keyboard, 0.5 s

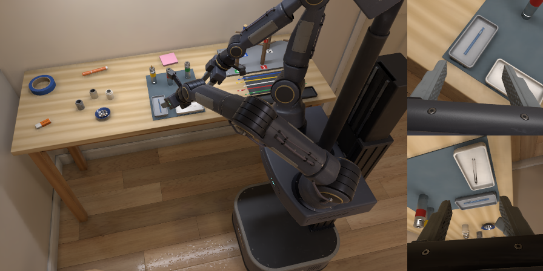R -7 942 995, -55 84 -1, 1 0 -100, 60. L -136 956 923, -44 74 51, 75 0 66, 70. Camera 1078, -1 79 61, 100 1 0

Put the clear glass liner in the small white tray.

esc
